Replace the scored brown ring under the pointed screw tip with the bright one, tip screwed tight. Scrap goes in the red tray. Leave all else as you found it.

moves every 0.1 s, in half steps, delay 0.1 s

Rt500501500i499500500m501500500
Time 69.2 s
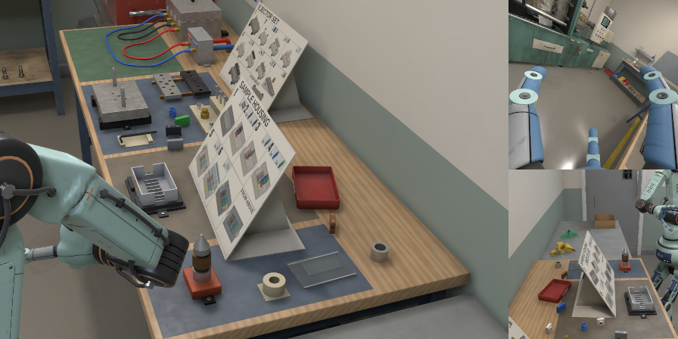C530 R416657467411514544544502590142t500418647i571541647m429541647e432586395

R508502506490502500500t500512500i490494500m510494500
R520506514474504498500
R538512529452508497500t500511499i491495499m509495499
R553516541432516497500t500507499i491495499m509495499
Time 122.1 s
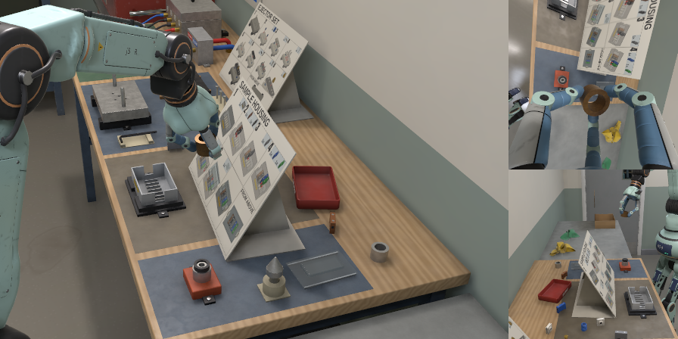C530 R485643519525586544597475496035t500476647i523514646m478513646e431565417

B512526482
B513529480
B514530479
B515532477
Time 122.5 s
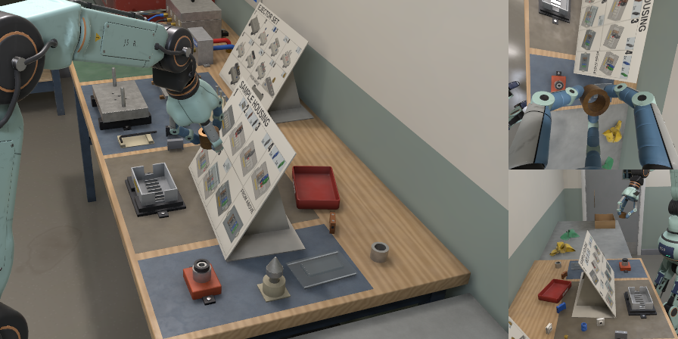C530 R486643526527586543596475490035t500476647i523514646m478513646e426565428

B515533477
B516533476
B517535475
Ri487489494m515490493 B517536474
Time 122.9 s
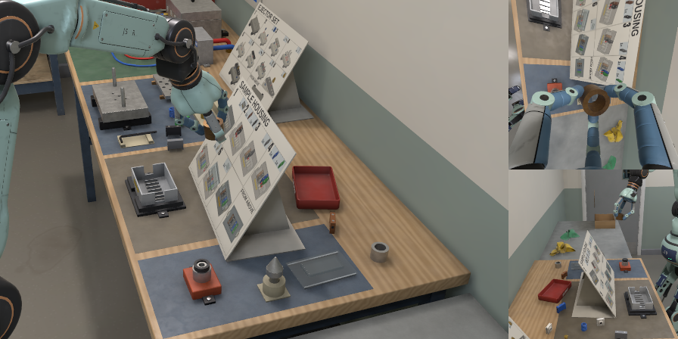C530 R488643535530586540595475484035t500476647i523514646m478513646e422565441

B517537474
B518538473
B518539473
B518539473
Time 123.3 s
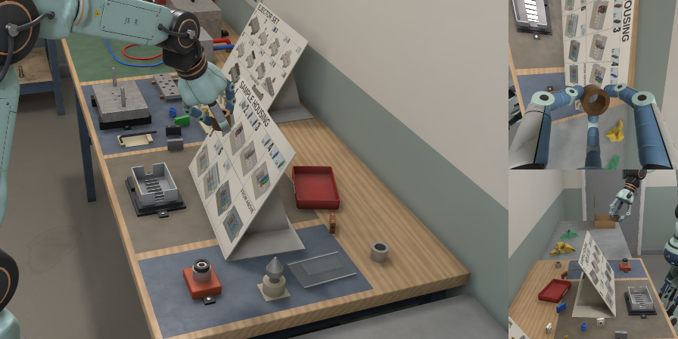C530 R492643545533586538594475476035t500475647i523513646m478513646e417565457

B518539472
B518539472
B519539472
B519540472
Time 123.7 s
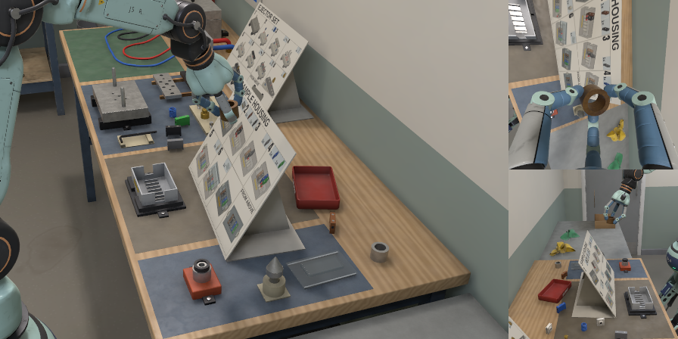C530 R496643556536586535591475468035t500475647i523513646m478513646e414565474

B518539473
B518539472
B518539472
B518538473
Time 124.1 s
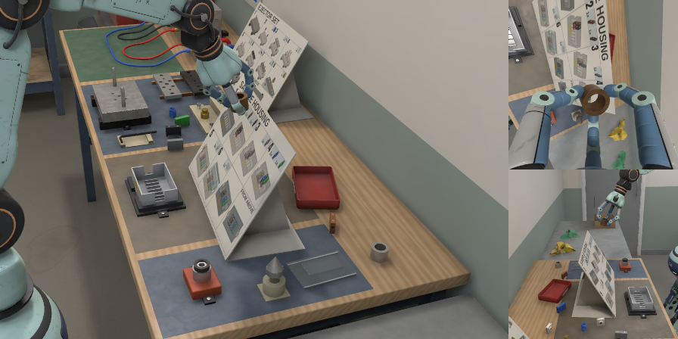C530 R501643566539586532588475460035t500475647i523513646m478513646e413565492

B518537474
B517536474
B516535475
B515534476
